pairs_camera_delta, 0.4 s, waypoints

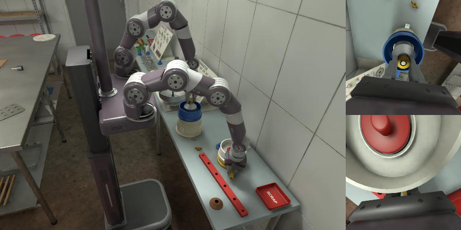R 293 279 1108, 0 72 70, 98 12 -13, 19. L 101 -89 1260, -1 81 58, -94 19 -27, 31. Base. Camera 1688, 1 -81 -58

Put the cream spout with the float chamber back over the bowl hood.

R: position x=-1 y=+0 z=+0 rotation rx=+0.0 ry=+0.1 rz=-0.1 grip=-19 | L: position x=-1 y=+0 z=+0 rotation rx=+0.0 ry=+40.1 rz=+29.1 grip=-11 | base forward=+0 left=+0 turn_left=+0.0
